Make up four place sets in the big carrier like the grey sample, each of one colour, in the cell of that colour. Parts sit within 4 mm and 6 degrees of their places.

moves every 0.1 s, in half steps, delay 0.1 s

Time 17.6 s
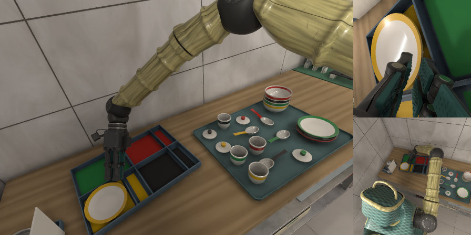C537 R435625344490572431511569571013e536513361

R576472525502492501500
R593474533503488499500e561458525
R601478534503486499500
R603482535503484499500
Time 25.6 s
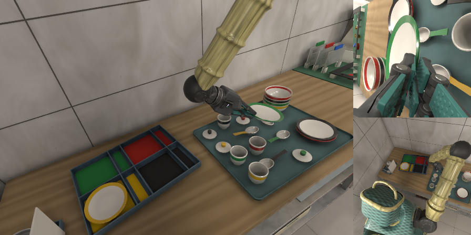C537 R553602384577559523444581482005e575469359

R445500486500462500500e463492475
R445498486500464500500e465492476
R447498485500464500500e467490476
R447500485500462500500e469490475
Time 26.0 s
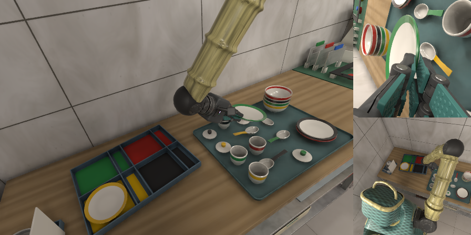C537 R540602382568559544451581467005e567467353

R449500486500462500500e473492477
R447500485502464501500e473492477
R447500487502464501500e477494479
R449502486500462500500e479494479
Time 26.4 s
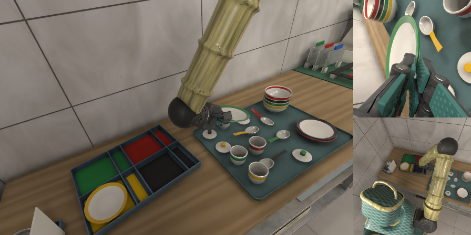C537 R529603379552559562462581454005e560465348

R449500486500462500500e480492480
R449500486500464500500e483494484
R447502485500464500500e485496485
R447502485500462500500e487496485
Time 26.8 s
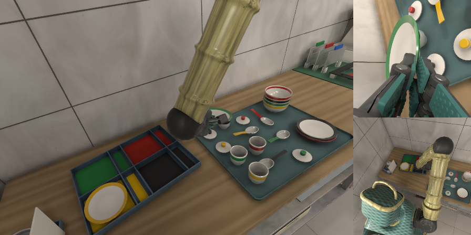C537 R517603376532559574477581445005e556464344

R449502486500462500500e489496486
R449502486502462501500e490496489
R447502485500462500500e493498492
R446502484500464500500e495498496
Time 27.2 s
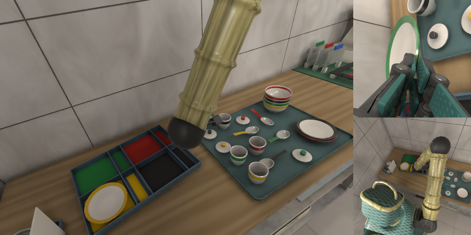C537 R505604373509559580494581441005e553463341

R446502484500464500500e496500498
R447502485500462500500e498502499
R445502486501462503500e501504503
R445504486501464503500e502506505
